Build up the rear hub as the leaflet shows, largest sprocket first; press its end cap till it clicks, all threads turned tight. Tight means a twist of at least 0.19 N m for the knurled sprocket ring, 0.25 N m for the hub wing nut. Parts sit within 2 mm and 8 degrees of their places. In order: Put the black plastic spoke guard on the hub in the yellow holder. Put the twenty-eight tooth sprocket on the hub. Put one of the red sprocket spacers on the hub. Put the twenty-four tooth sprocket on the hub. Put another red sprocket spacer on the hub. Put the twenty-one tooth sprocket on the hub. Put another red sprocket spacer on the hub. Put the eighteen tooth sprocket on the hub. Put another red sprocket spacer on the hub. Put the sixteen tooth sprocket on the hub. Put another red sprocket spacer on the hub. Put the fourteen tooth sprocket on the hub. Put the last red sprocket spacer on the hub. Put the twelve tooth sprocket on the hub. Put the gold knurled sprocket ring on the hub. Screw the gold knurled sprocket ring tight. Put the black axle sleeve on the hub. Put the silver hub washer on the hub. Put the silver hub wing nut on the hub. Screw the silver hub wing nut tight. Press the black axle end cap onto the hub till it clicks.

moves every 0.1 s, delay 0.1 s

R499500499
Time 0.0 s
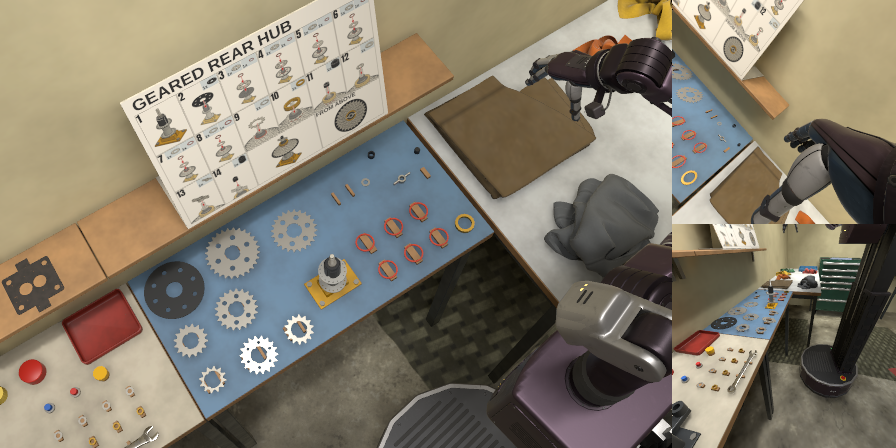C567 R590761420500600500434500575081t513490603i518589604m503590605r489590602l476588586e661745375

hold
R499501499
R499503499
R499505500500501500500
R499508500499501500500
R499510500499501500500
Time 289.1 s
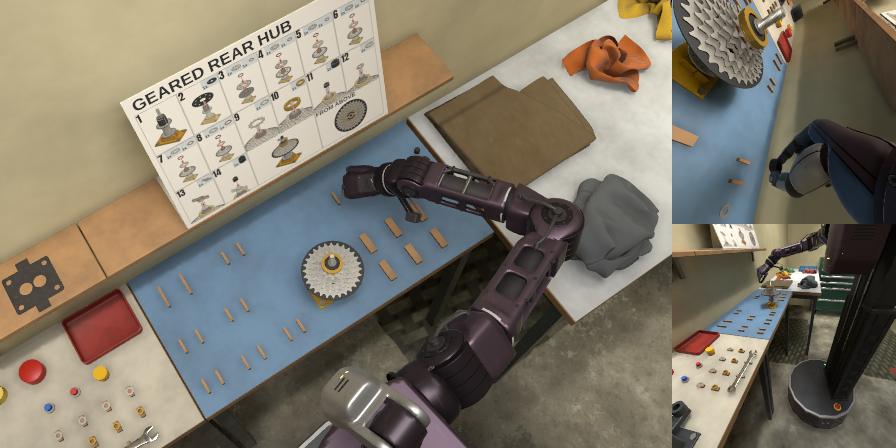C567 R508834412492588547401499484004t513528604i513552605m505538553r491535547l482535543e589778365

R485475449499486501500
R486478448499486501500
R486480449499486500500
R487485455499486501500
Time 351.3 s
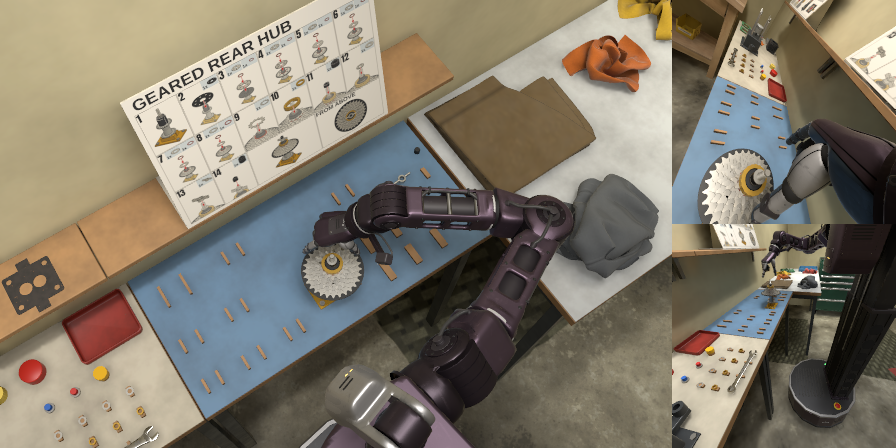C567 R495818373498600501400498501058t513492604i513588604m505536562r492534555l482533550e585783369

R500500500t500508501i500495501
R504504506501500500500t500514502i500487501
R509510514t500512501
R515518524501499500500
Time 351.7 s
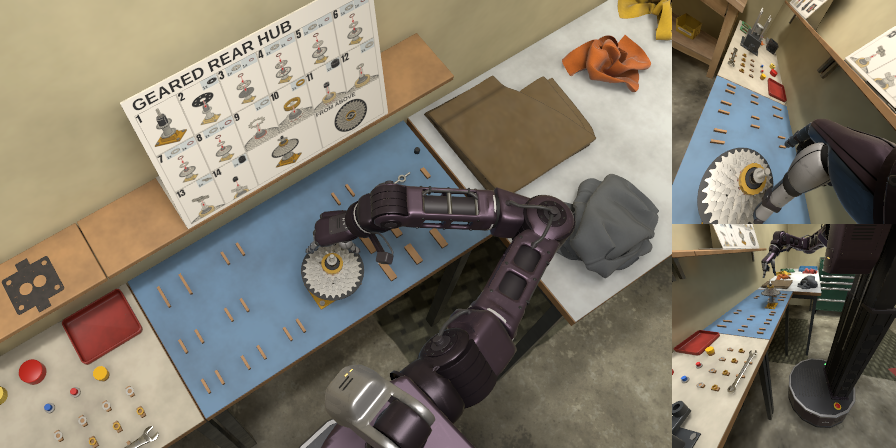C567 R496819374498600502400498501050t513496604i513581606m505536562r492534555l482533550e585782369

R519525531501499500500t500504498i500493499
R523528535502500500500t500504498i500490499
R524528537t500509500i500489500
R525525539502500499500t500511500i500495500
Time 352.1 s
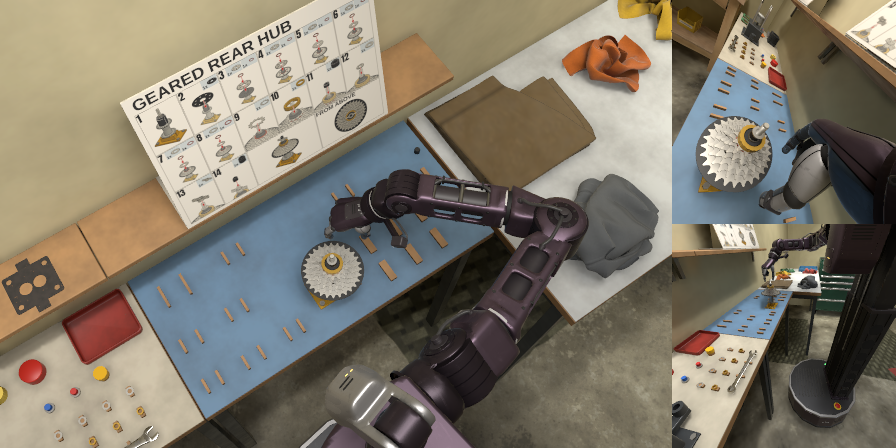C567 R504828386498600503400498500034t513505604i513568605m505536562r492534555l482533550e590779366

R526524540t500511500i500496500
R526522541502499499500i501491498
R527520541t500502500i500498500
R526518541502500499500t501507499i501492499
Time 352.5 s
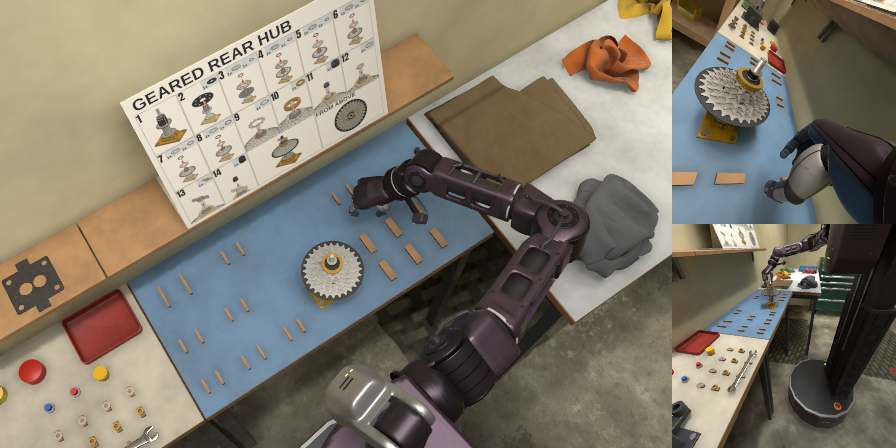C567 R515839403499600505400499499018t513517604i513560605m505536562r492534555l482533550e590781365

R527518541502500499500t502519495i502483495m500500498r500500498l501501498
R526518541502499499500t500499500i500502500m500500501r500500501l501500500
R525519540t499494501i499509502m500500501e477519509
R520519533502500499500i498512503
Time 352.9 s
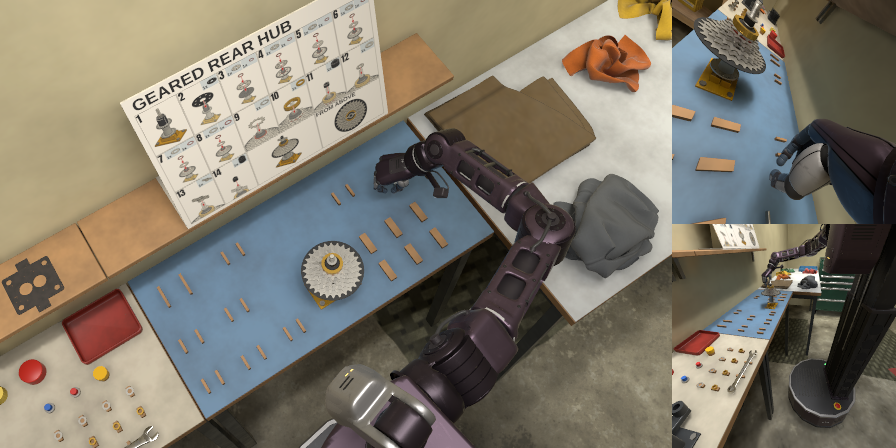C567 R527847421499600506400499499001t514529602i514548602m505536561r492534554l482533549e585788367

R515517524503500499500
R510514514
R505511508
R501506503
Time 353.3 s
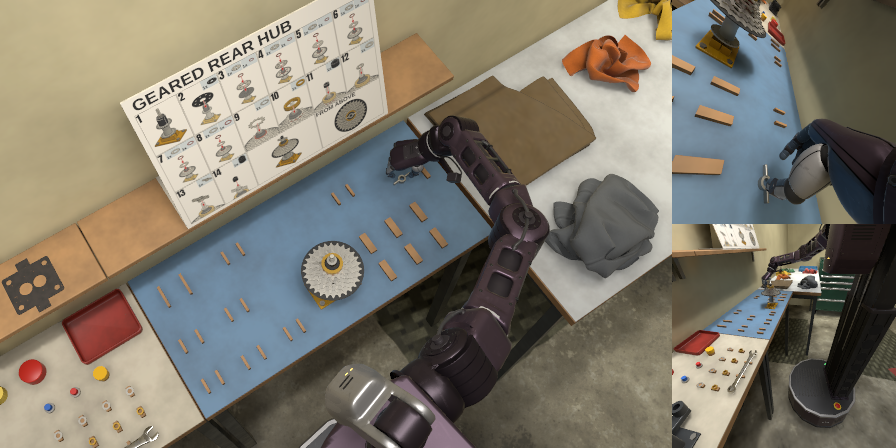C567 R535854432499600508400500498016t513519604i513560605m505536562r492534556l483533550e577794370

hold
hold
R500499499
hold
R499500499
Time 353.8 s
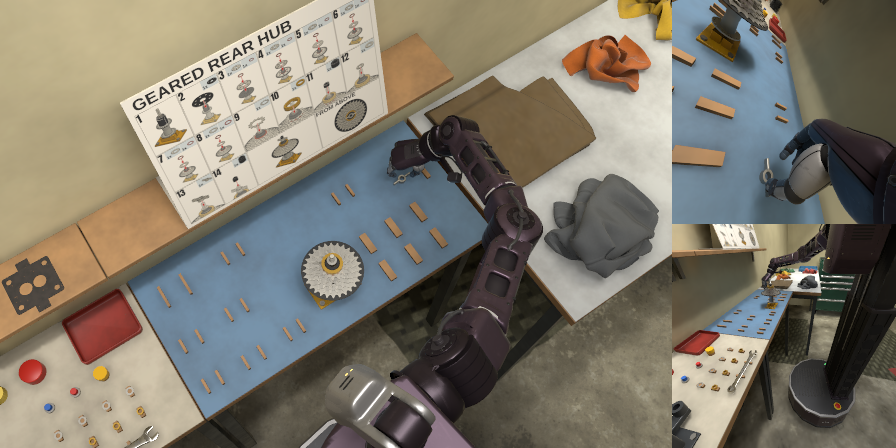C567 R535856433500600509400500498017t512519604i513560605m505536562r492534556l483533550e575795371

R499506501
R499512503500501500500
R499515503
R499514502
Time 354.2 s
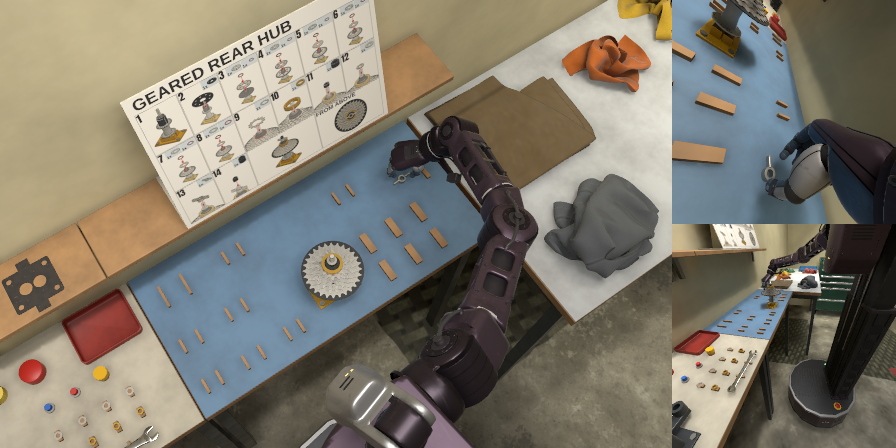C567 R535859434500600509400500499017t512519604i513560605m505536562r492534556l483533550e573797371

R499510500
R500505499
hold
hold
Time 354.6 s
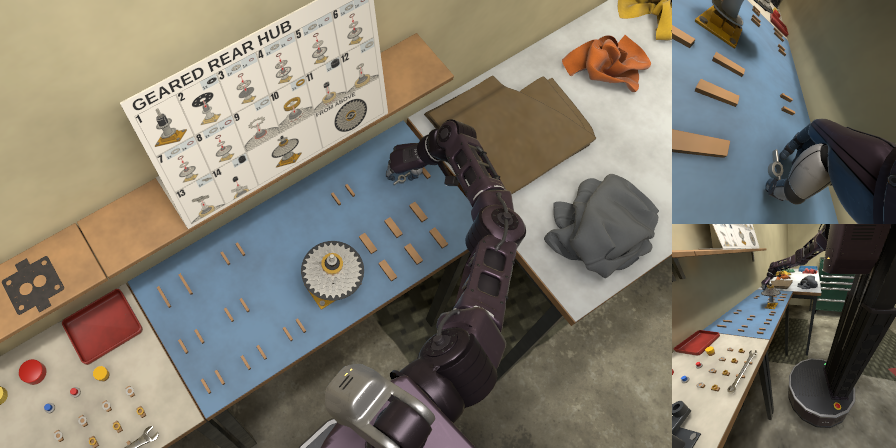C567 R535863435500600509400500499017t512519604i513560605m505536562r492534556l483533550e569799372

Rt500505500i500495500
hold
Ri500495500
Rt500504500i500495500
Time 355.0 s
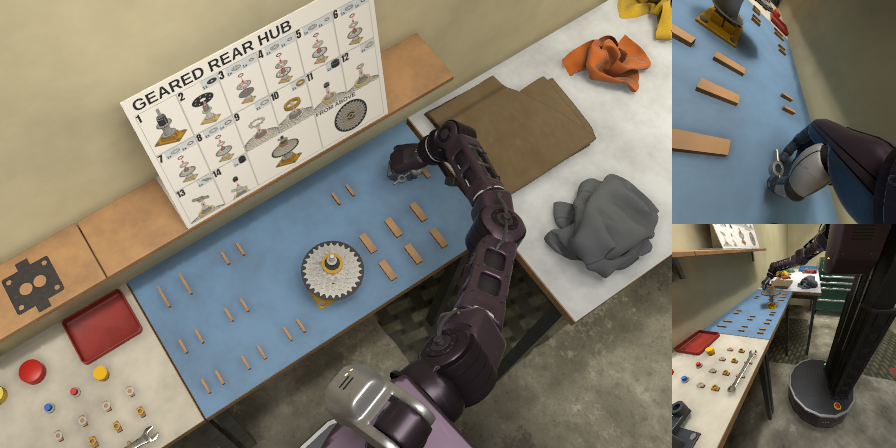C567 R535863435500600509400500499011t513523604i513556605m505536562r492534556l483533550e569799372

Ri500495500
Rt500503500i501494500
Rt500501500i500497499
Rt500506499i501494498m500500499r500500498l500500499
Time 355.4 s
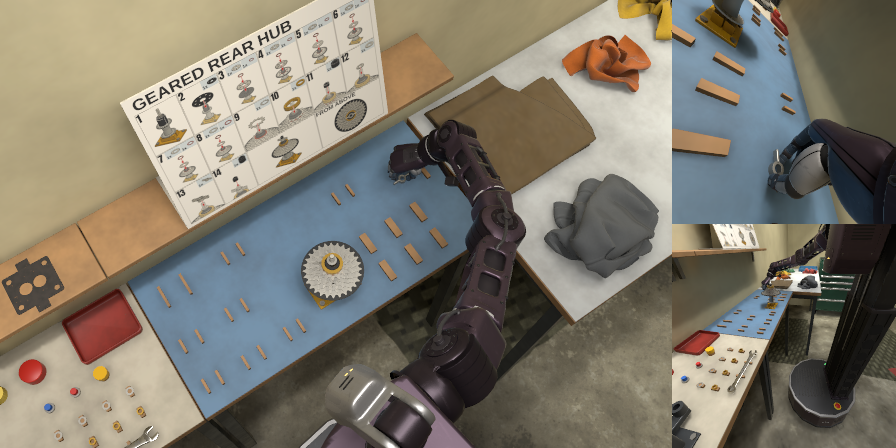C567 R535863435500600509400500499007t513525605i513552606m505536562r492534556l483533550e569799372

Rt501509497i501491497m500500497l500500498
Ri501492497r500500497
Rt501510497i502491497m500500497l501500498
Rm500500497r500500498l501500498
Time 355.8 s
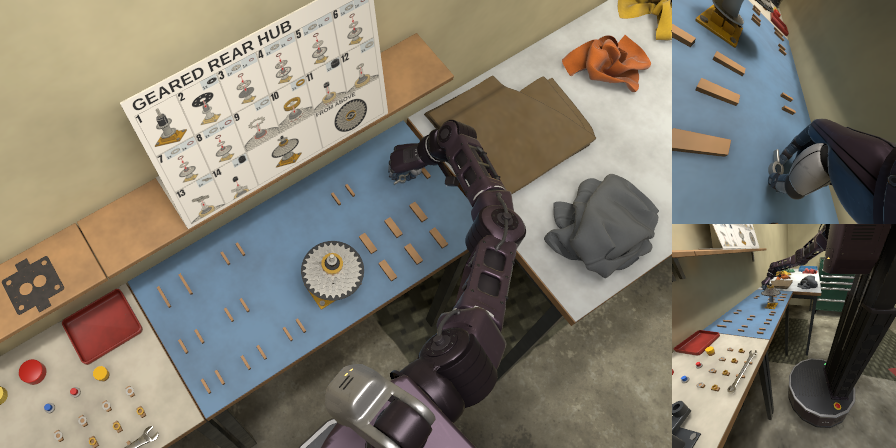C567 R535863435500600509400500499006t513525604i513551605m505537560r492534553l482533548e569799372

Rr500500498
R499498499m500500497r500500498l500500498
R499493498
R498486496m500500497r499500498l500500498
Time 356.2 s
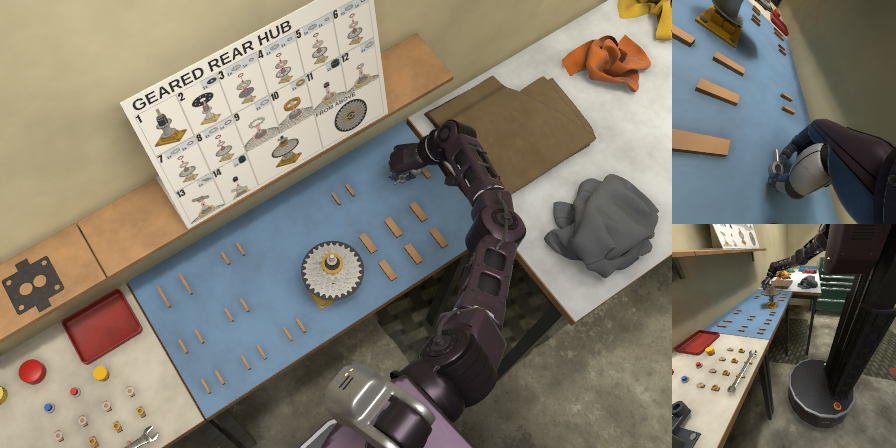C567 R535863435500600509400500499006t513526604i514551605m505537556r492533551l483533546e569799372

R493477488
R487470479499500500500
R482466470m500501498r500501498l500501499
R478464464498501500500
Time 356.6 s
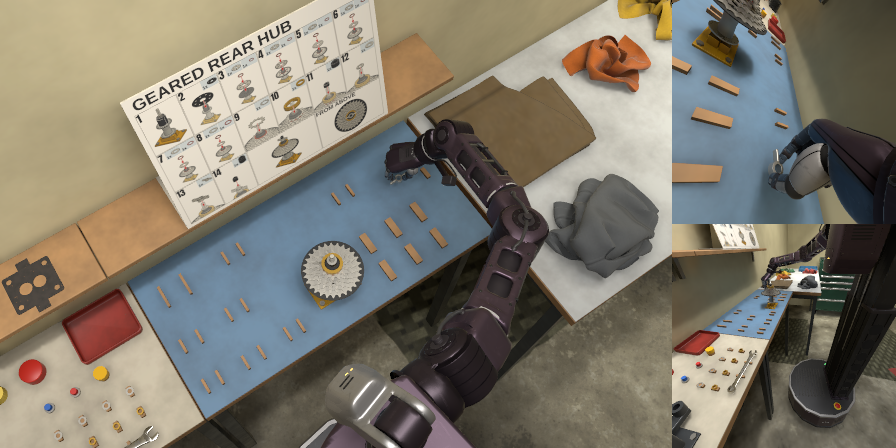C567 R531853429500600508400500499006t513526604i514551605m505537554r492533549l482533544e577795370

R476464461
R476465460498500500500
R476466461
R475466461498500501500
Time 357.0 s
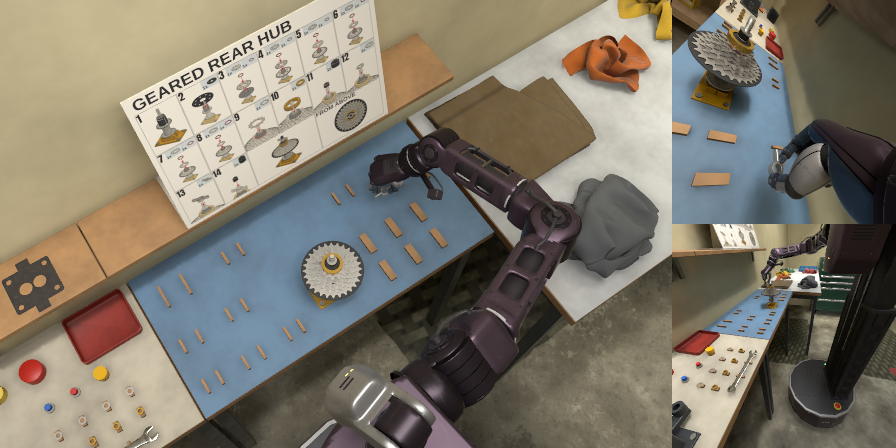C567 R522839413501600507400501500006t513526604i514551605m505538553r492534548l482534544e588783366

R474468460498500501500
R474469459498500500500
R473472458
R473474458498500500500t502509498r500501499l500501499
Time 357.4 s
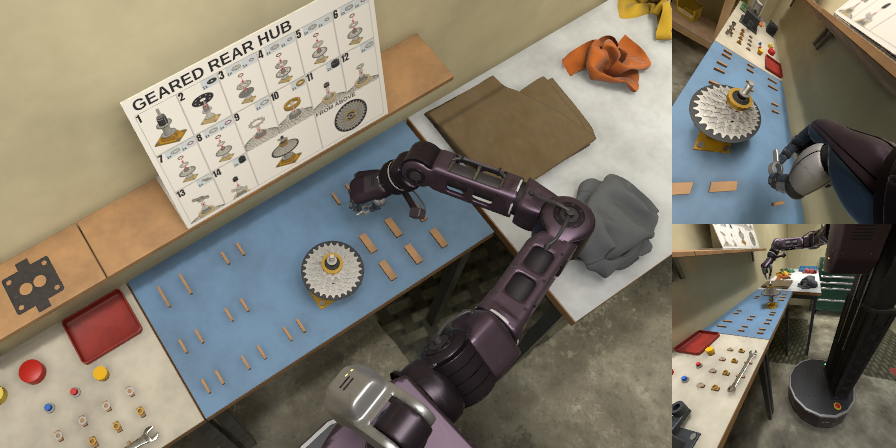C567 R511826397501600505400501500006t513526604i514551605m505538553r492534548l482534544e591777365

R472479457
R473484458498500500500
R476492463e487511508
R481499471498500500500
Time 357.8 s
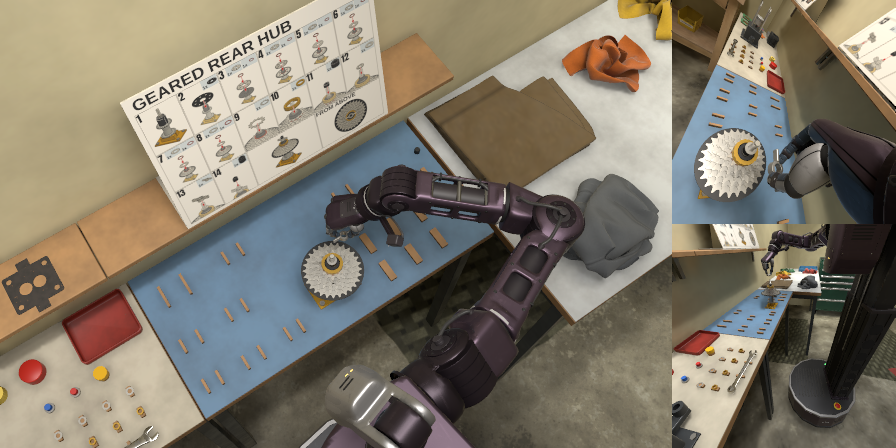C567 R500818380501600503400501501006t514526604i514551605m505538553r492535547l482535543e588779368

R487505481r499501500
R493507489
R497505494
hold
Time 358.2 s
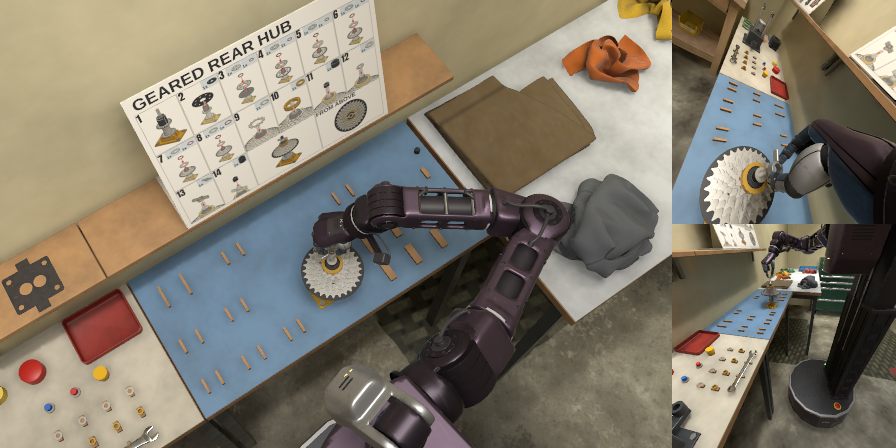C567 R495820373501600501400501500006t514526604i514551605m505538553r491536547l482535543e584783370

hold
hold
R499501500499500501500
R500503500498500501500
R500503500
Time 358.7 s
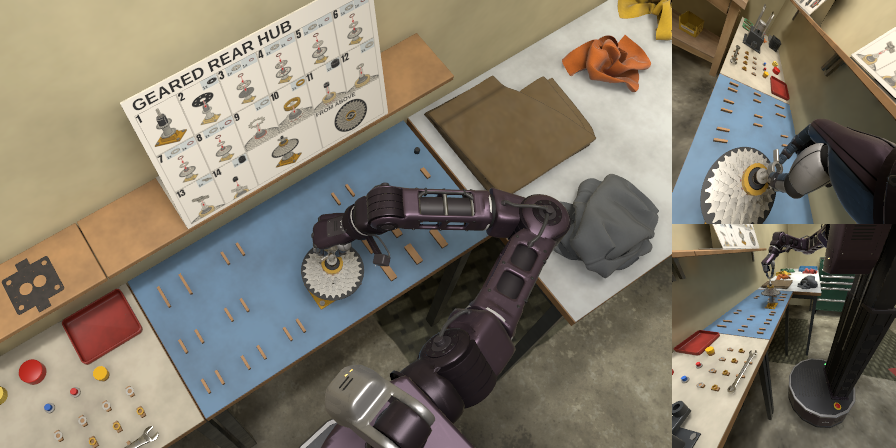C567 R495820373501600501400501500006t514526604i514551605m505538553r491536547l482535543e584784370

R500502499
R499502499
R499502499
R499502499
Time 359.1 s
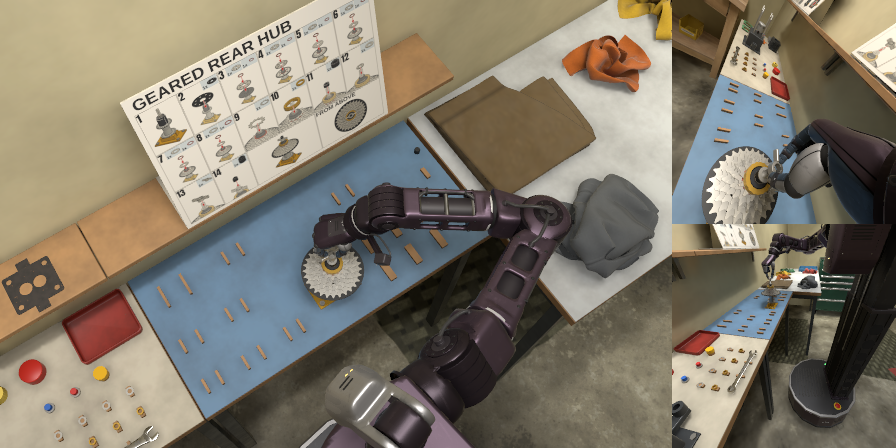C567 R495821373500600500400500500006t514526604i514551605m505538553r491536547l482535543e584784369

R499502499
hold
hold
hold
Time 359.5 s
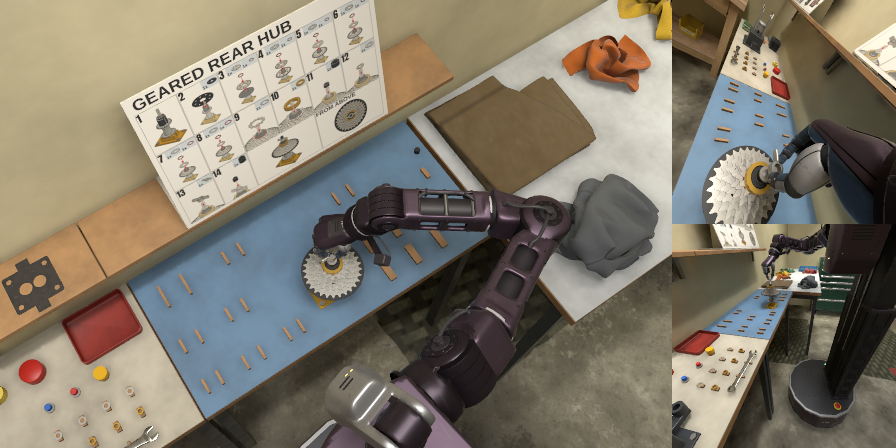C567 R495822373500600500400500500006t514526604i514551605m505538553r491536547l482535543e584784369

R499505499
R499510498
R500510498
R500506499t501507498i500494498
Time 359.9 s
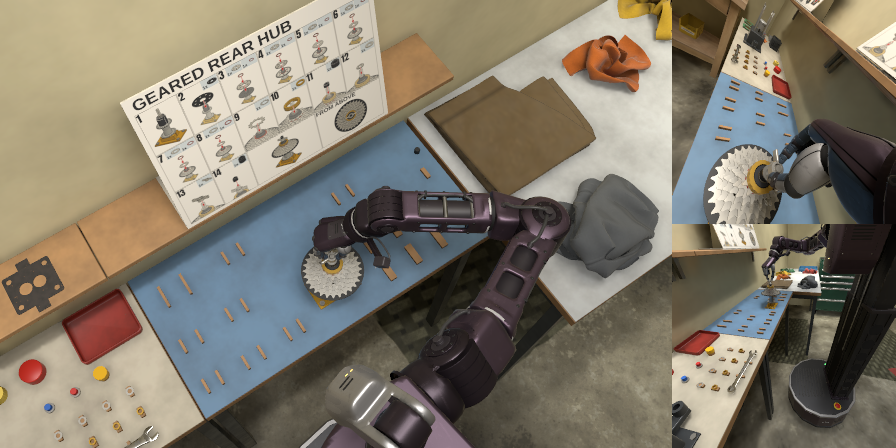C567 R495825373500600499400500500006t514525604i514551605m505538553r491536547l482535543e584785369

Rt500502499i500498499
R499500499t500499500i500501500
Rt500497500i500503500
Rt500495500i500505500
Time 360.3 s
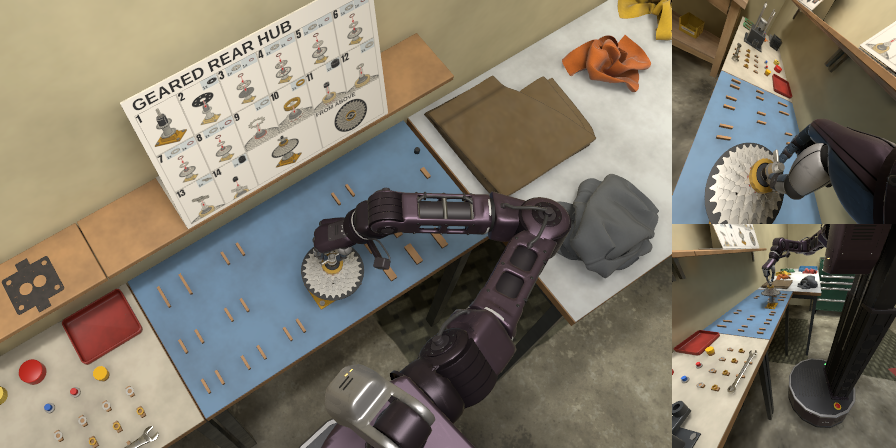C567 R495826373500600500400500500008t514524604i513552605m505538553r491536547l482535543e584785369

Rt500493500i500508500m500499504r500500501l500500502
Rt499496500m500500505r500498505l500499502
Ri499503500m500500505r500499504l501498505
Rt499495500i499506500m500500505l500499503
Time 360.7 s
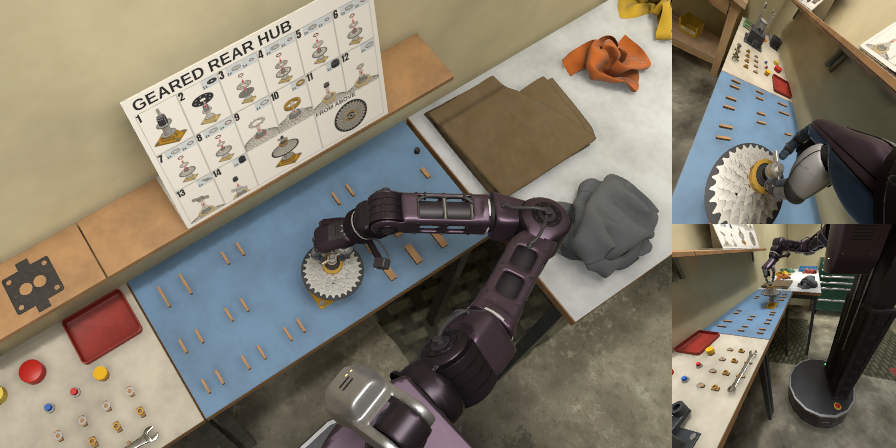C567 R495826373500600500400500500018t513518604i513560605m505537557r491534550l482534544e584785369

R498500499t500489500i500512500m500500504r500500502
R496500499i500511500m500499504l500500501
R495501499t500493500r500500502
R494501499l501500501
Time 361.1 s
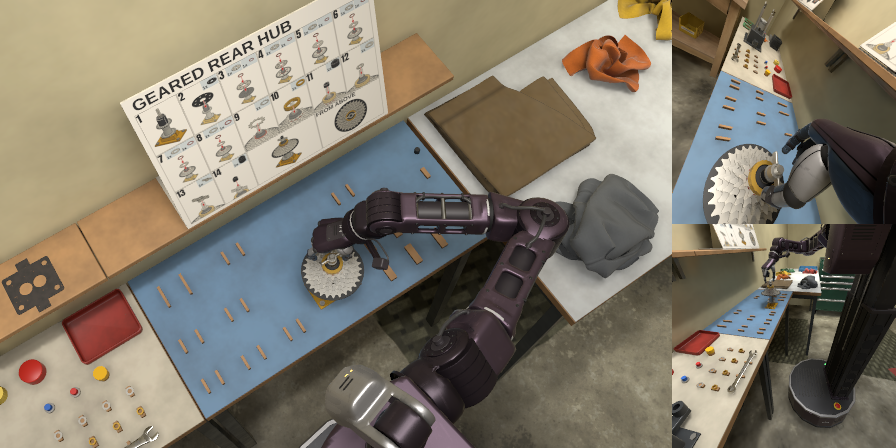C567 R494826373500600500400500500033t513508604i513571605m505536562r491534553l482533548e583786369

R494500499r500500502l500500501
R495500499501500500500l500500501
R497500499l500500501
Rr500500501l501500501
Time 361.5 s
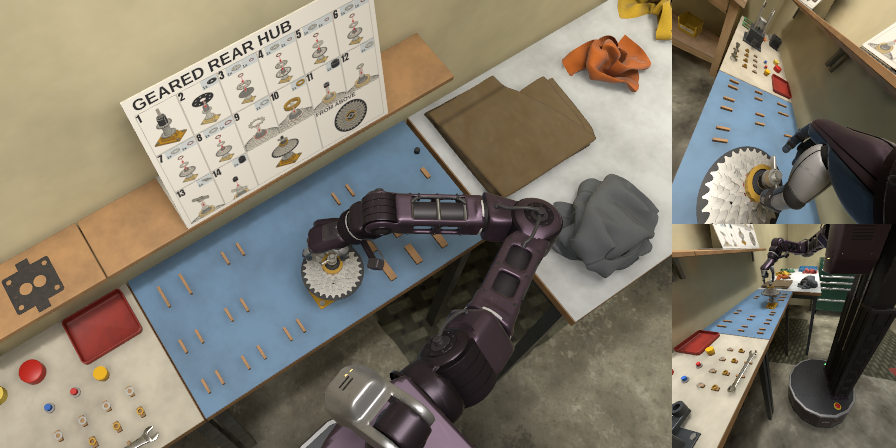C567 R493826373500600500400500500035t513507604i513572605m505536562r491534555l482533549e582787370

hold
hold
R497500491500501500500l500500501
R494500484500502500500
R487500484500503500500
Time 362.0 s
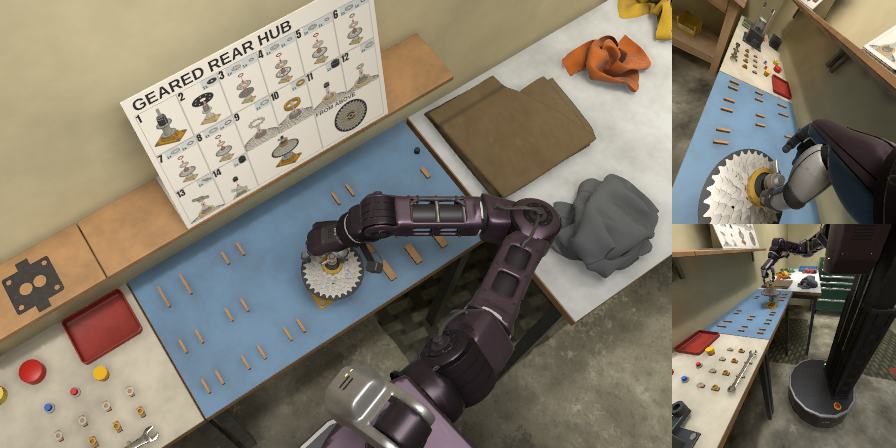C567 R492826371500600500400500501035t513507604i513572605m505536562r491534555l482533550e581788370

R480499490500503500500
R477500499500502500500
R479500510500502500500
R487500518500503500500
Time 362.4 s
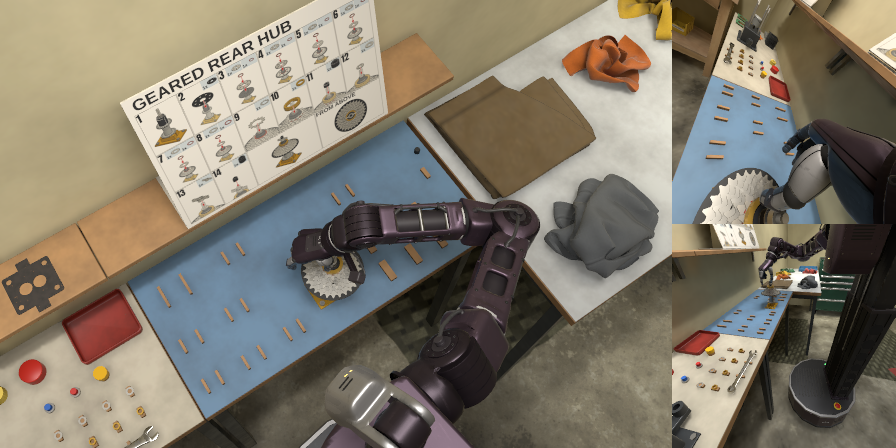C567 R484826368500600500400500505035t513507605i513572605m505536562r491534555l482533550e574794372

R495499523
R505500523501503500500
R513500520501503500500t496503500
R520500511500502500500t494501500
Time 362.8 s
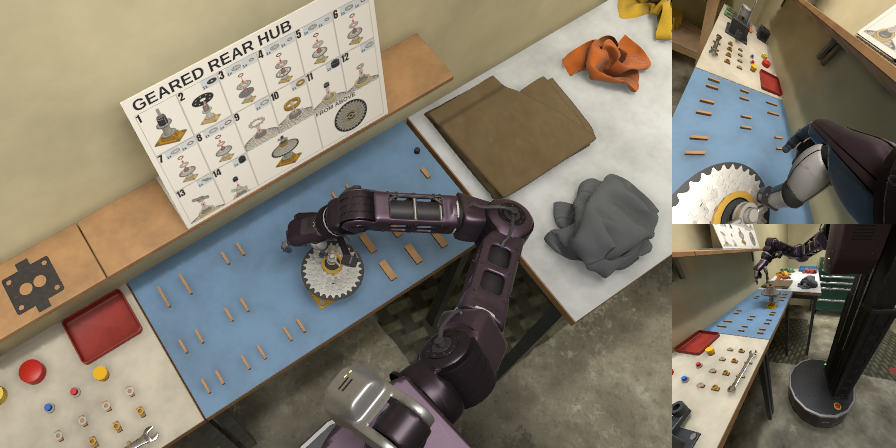C567 R483826377500600500400500509034t517508605i513572605m505536562r491534555l482533550e571794373

R524500502500502500500
R522500491500502500500t495497499
R517500482500502500500t497495499
R507500477500503500500t499494500
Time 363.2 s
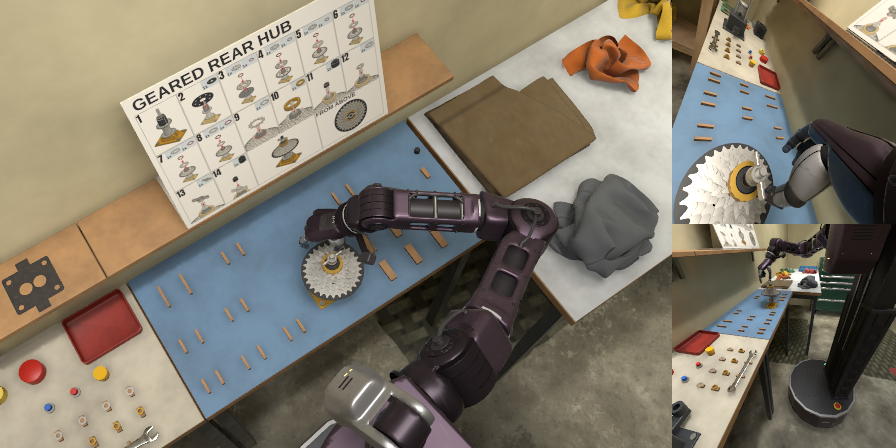C567 R492826377500600500401500512030t510511604i513572605m505536562r491534555l482533550e580789370

R497500476500503500500t502494500
R487500480500503500500
R480500486t505496500
R476500496500502500500t506499501
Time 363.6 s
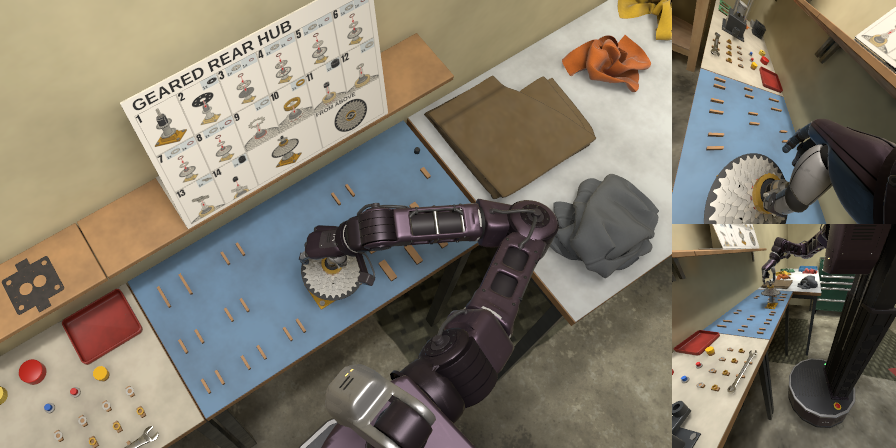C567 R490826369500600500401500516037t507504604i513572605m505536562r491534555l482533550e580790370

R476500505500503500500t507501501
R482499515500503500500t506504501
R489499522500503500500t504507501
R500500524500503500500t501509501
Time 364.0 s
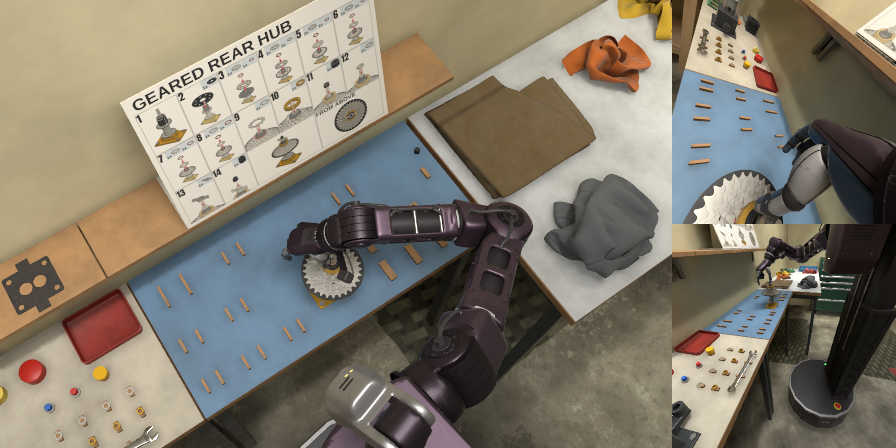C567 R483826372500600500402500520042t516500604i513572605m505536562r491534555l482533550e571796372

R509500522t498510500
R518500515501502500500t496508500
R523500507501503500500t494504500
R523501495t493500500
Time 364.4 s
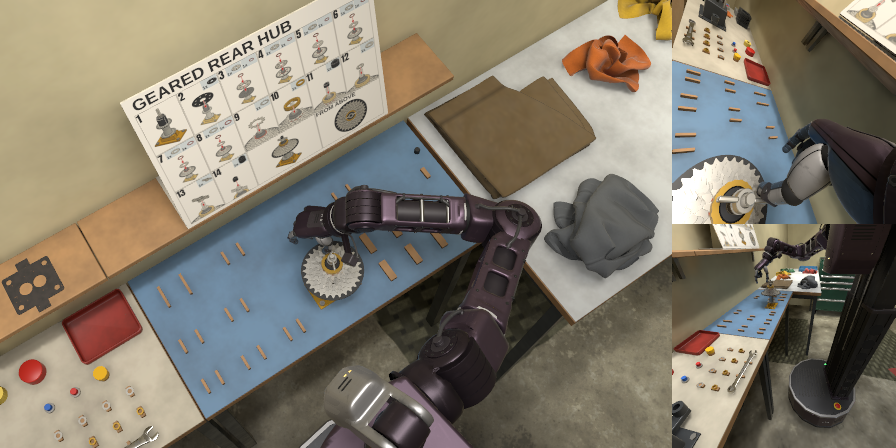C567 R487826380500600500403500524029t519512604i513572605m505536562r491534555l482533550e574793372

R520501487500502500500t492496500
R512500480500503500500t494493500
R502500476t497491500
R491500477500502500500t500492500
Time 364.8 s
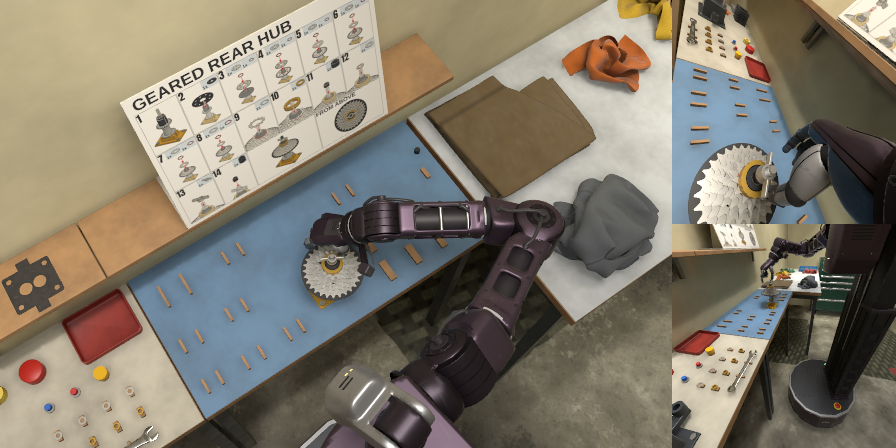C567 R493826375500600501404499527029t508512604i513572605m505536562r491534555l482533550e583788369

R483500482500503499500t503493500
R478500491499503499500t505495500
R475500501499502500500t507498500e475512508
R479500511500502500500t508502500e482501508
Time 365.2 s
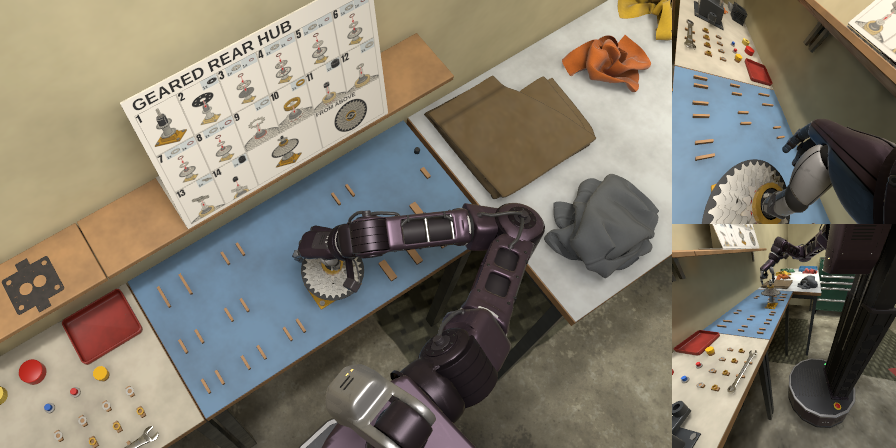C567 R487827370500600500405500531040t507501604i513572605m505536562r491534555l482533550e576795371

R486499519501503500500t507504500
R496499523501503500500t503506500
R505499524500503501500t500506500
R515500518500503500500t497507500
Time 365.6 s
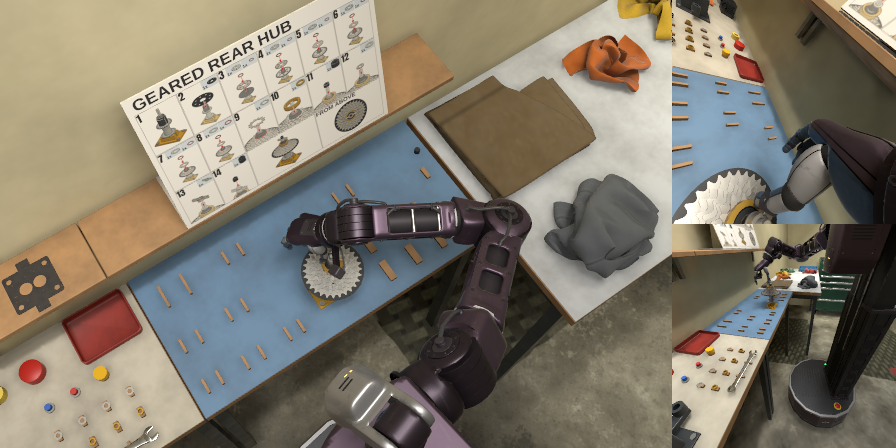C567 R483827377500600500406500534039t518502604i513572605m505536562r491534555l482533550e570795373

R521500511
R524500500501502500500t493502501
R522500490500502500500t493499501
R515501481500502500500t493496500
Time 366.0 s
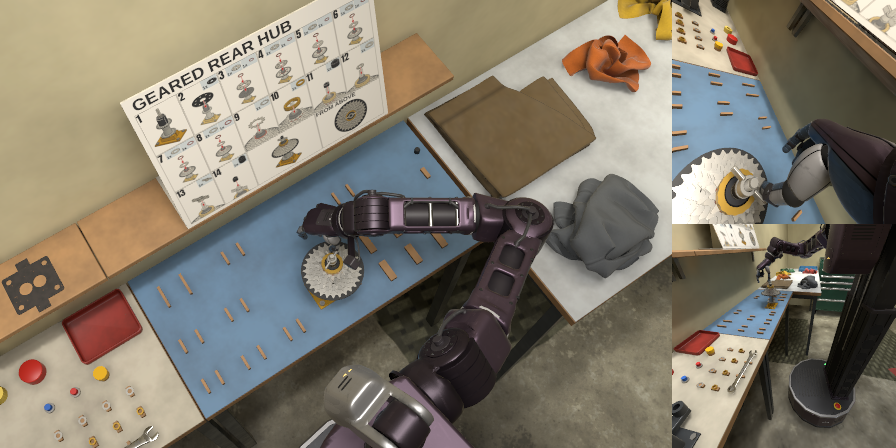C567 R491826381500600500407500538028t516513604i513572605m505536562r491534555l482533550e579789371

R507501477500502500500t495493500
R496500477500503500500t498492500
R487500480500503500500t501492500
R479500487500502499500t504494500
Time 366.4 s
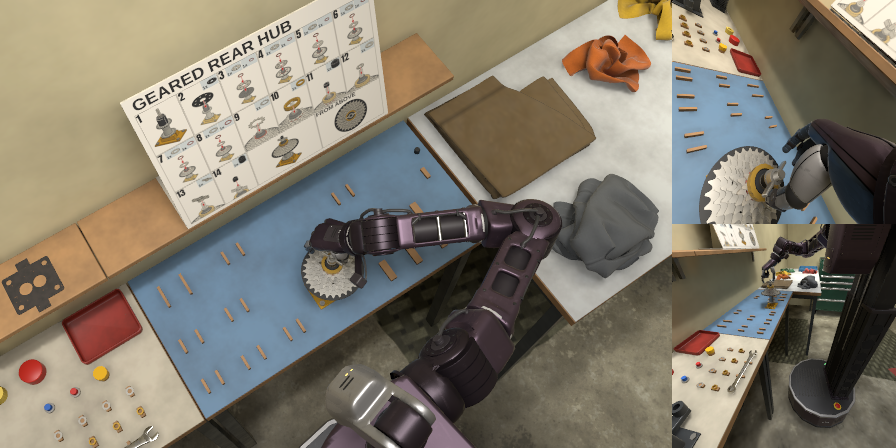C567 R493827372500600500409499541033t507508604i513572605m505536562r491534555l482533550e582788370

R476500496500502499500t506496500e472514509
R477499508500503500500t507500501e477504509
R482499516500503500500t507503501e485499507
R492500521500503500500t506506501
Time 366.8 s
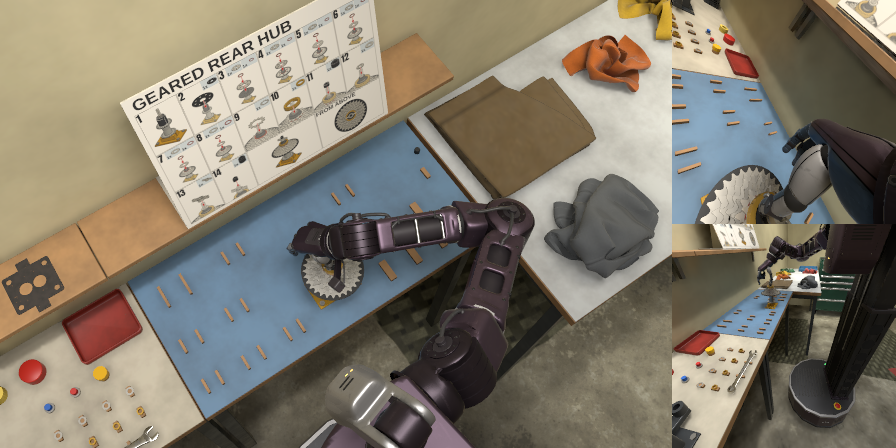C567 R484827374501600500411500545043t512499604i513572605m505536562r491534555l482533550e570794374

R501500524500503501500t503509501
R511500521t500510500
R518500514501502500500t497509500
R523500505501503499500t495506500
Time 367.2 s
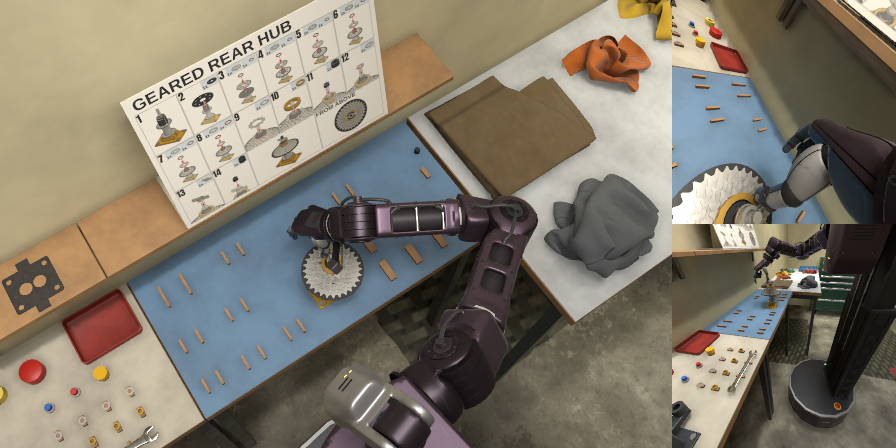C567 R486827381500600500412500548034t520507604i513572605m505536562r491534555l482533550e573792373

R524500495500503500500t494502500
R519500485500502500500t492498500
R511500478500502500500t493495500
R500500476500502500500t495492500
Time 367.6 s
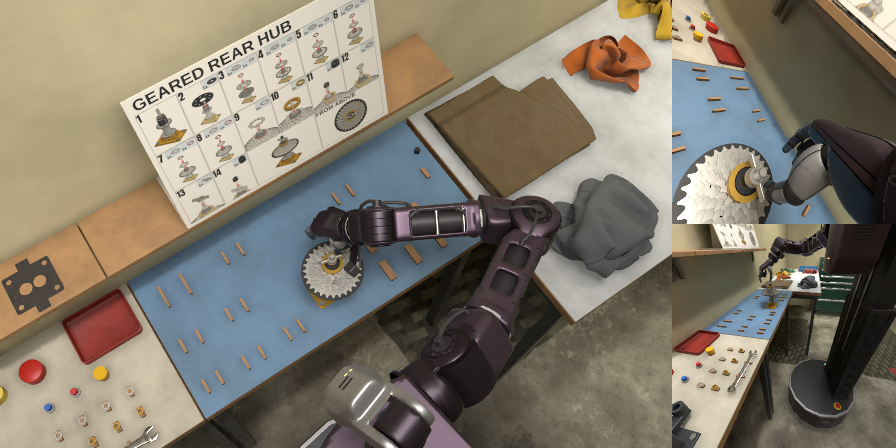C567 R494827379500600500414500551026t512515604i513572605m505536562r491534555l482533550e581786370

R491500478500502500500t499491500
R483500484t502491500
R479500491t504493500e476514507
R479500499t506496500e477505508
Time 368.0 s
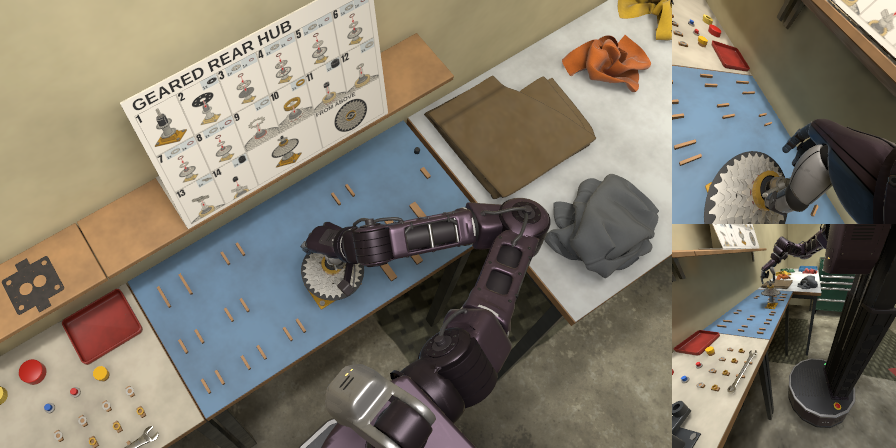C567 R490827372500600500415500553036t506505604i513572605m505536562r491534555l482533550e577791371

R482500505t507499501e484497508
R487499511t507502501e491493506
R492499513t506504501e494494503
R495499510t504508501
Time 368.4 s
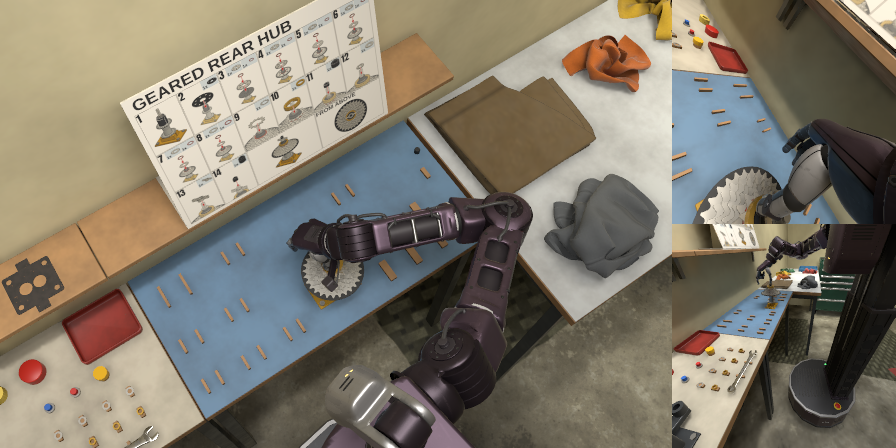C567 R484827374500600500415500553043t513498604i513572605m505536562r491534555l482533550e570791374

Rt501510501
Rt499512500
Rt498514500
Rt497514500
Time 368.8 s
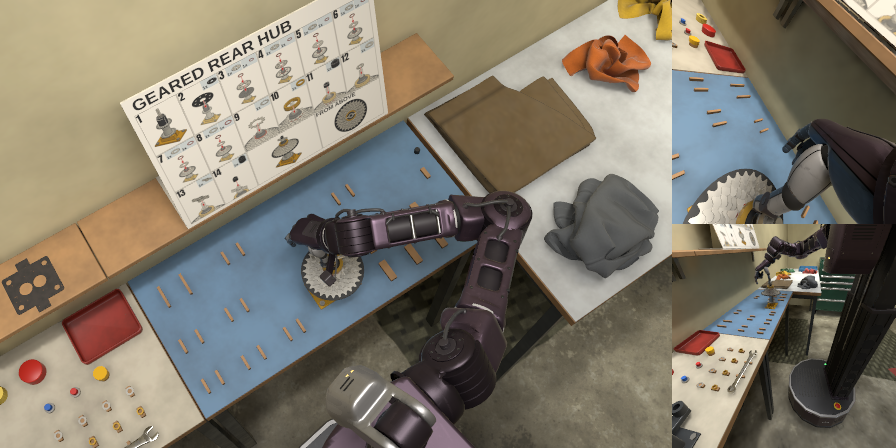C567 R484827376500600500415500553041t517501604i513572605m505536562r491534555l482533550e570790375

R500500504t497513500
R502500510t496513500
R504500514
R508500515t494511499
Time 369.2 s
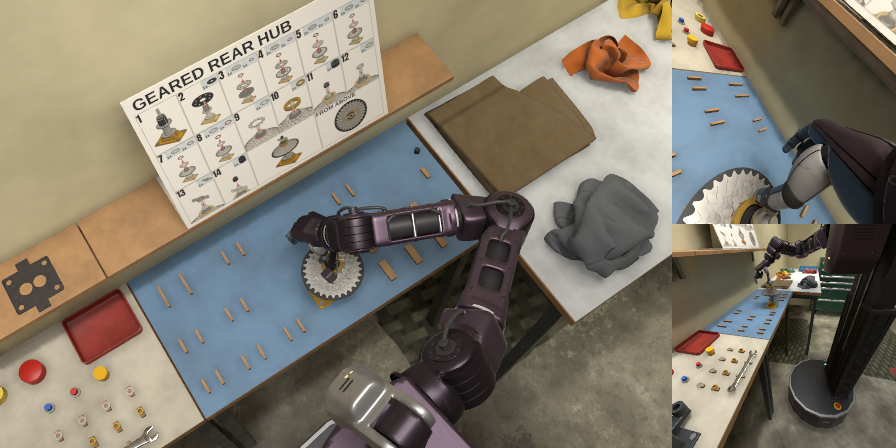C567 R484827378500600500415500553035t518506604i513572605m505536562r491534555l482533550e571790375

R511500513t491510499
R513500511t489508499
R514500508501500499500
R514500506t484502500
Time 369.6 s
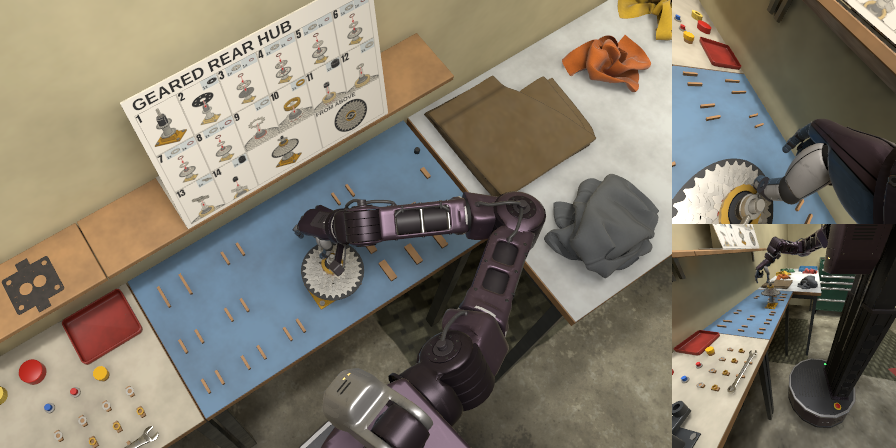C567 R488827381499600499416500554027t527514603i513572605m505536562r491534555l482533550e575787373

R513500505t476498500
Rt473494500
Rt471490499
Rt469487499
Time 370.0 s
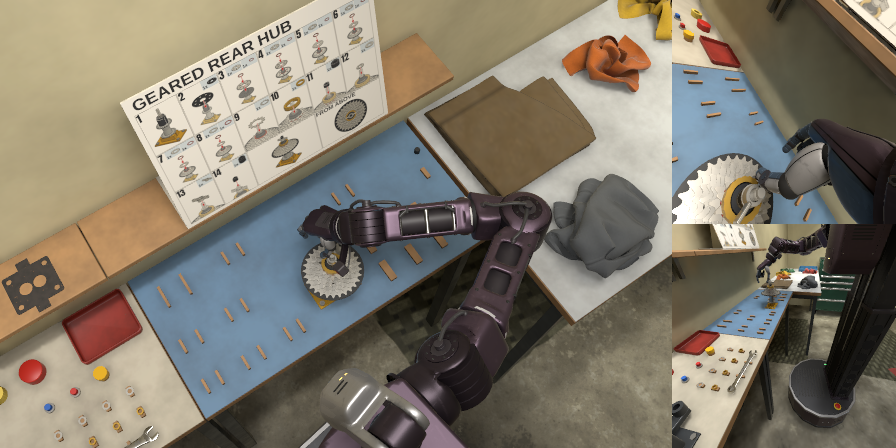C567 R489827380499600499416500554021t528520603i513572605m505536562r491534555l482533550e578785372

Rt468484498
Rt466482497
R506500503t465480497
R502500499t465480496
